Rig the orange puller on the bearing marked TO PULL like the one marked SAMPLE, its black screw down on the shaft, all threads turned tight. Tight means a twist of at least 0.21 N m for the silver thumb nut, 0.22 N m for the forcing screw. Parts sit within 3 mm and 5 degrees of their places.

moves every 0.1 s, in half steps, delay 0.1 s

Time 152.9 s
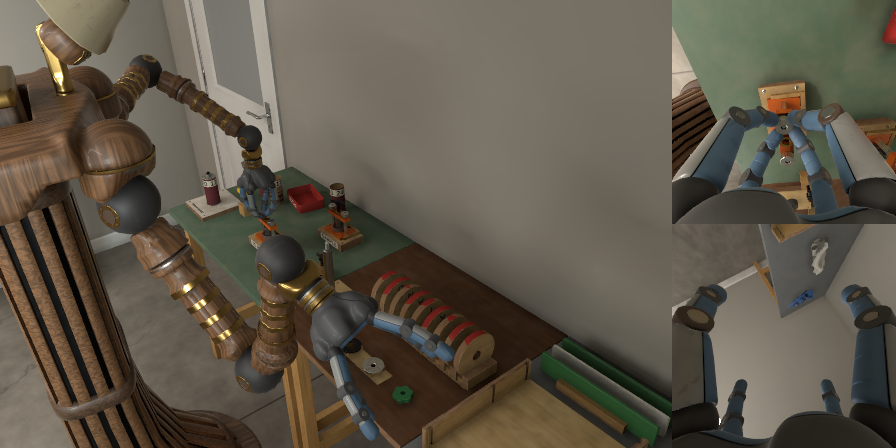C531 R513679416566557452555419479196t500390679i609500679m500609679r391500679e439733484 L414755701500600500532500595020t500520677i520496677m496480677r480504677e328632732

L498494498500532500500i470509479m508531478r532492478e510490499
L498494498500532500500
L500496500500530500500i470511479m510531478r532491478
L498496500500530500500
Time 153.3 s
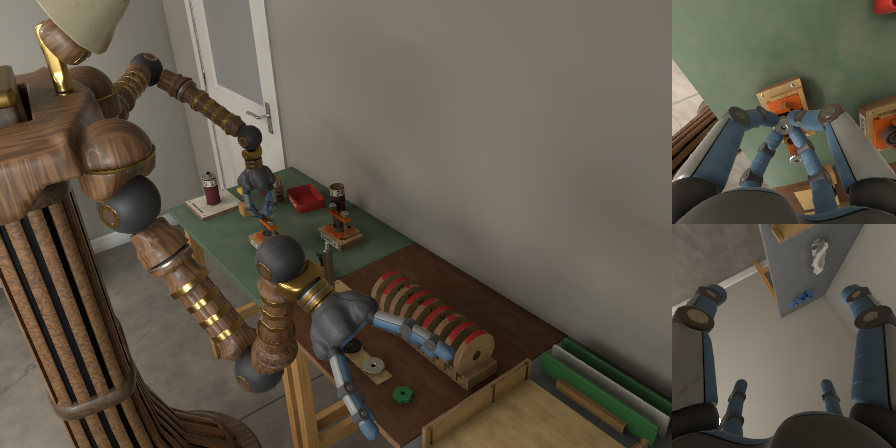C531 R513679416566557452555419479196t500390679i609500679m500609679r391500679e439733485 L414755701500600500555500583020t500520677i520495677m495480677r480504677e329631732

L498496498500532500500i470512479m512532478r531489478
L498496498500532500500
L498496500500532500500t499479487i470514479m513532478r531488478e508490499
L498496500500530500500
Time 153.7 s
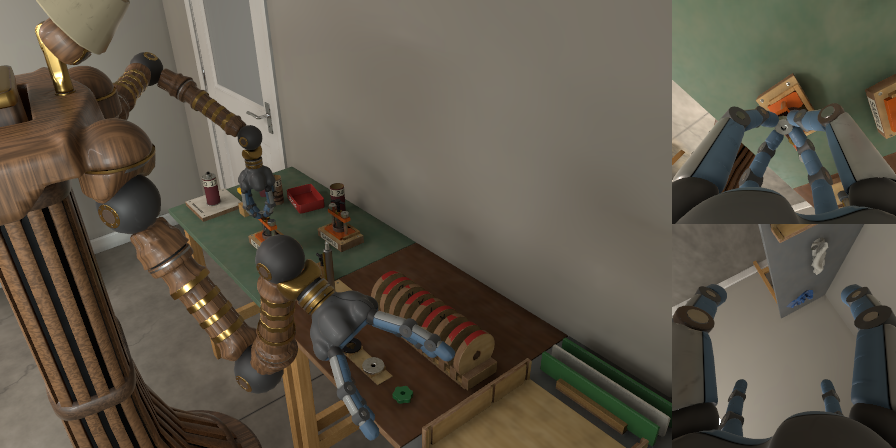C531 R513679416566557452555419479196t500390679i609500679m500609679r391500679e439733485 L414755702500600500571500571020t500520677i520495677m495480677r480504677e330630732

L498496498500518500500t499479487i469515478r531486478
Lt499479487i469516478m514531478r530484479
hold
Lt499479487i469518478m515531478r529483479
Lt499484491i474510483m508526483r525490484
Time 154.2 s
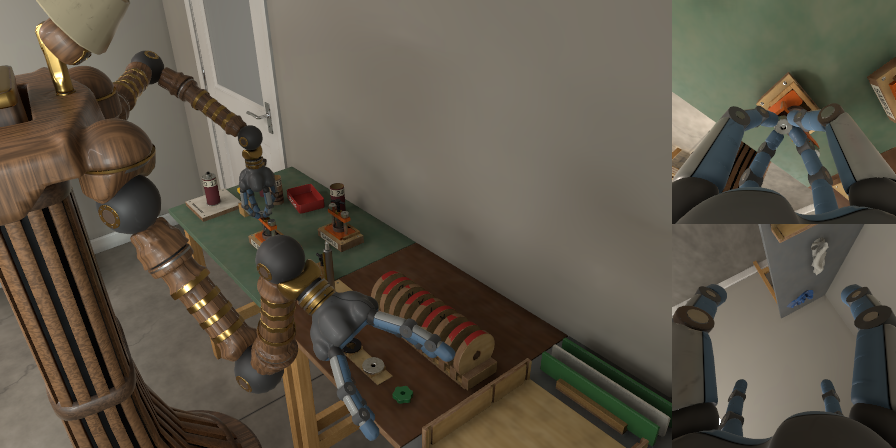C531 R513679416566557452555419479196t500390679i609500679m500609679r391500679e439733484 L414755701500600500579500562020t500520677i520496677m495480677r482505677e330629732

L498494500t500495497i491504496m504509496r508496496
L498492500500498500500t500501500i501500500m500499500r499500500
L498486500500466498500t500501500m501499500
L498482498500436498500t500501500i501501500m501499500r499499500e490500501
L496482499500452500500t500502499i501500499m500499499r499500499e496494501
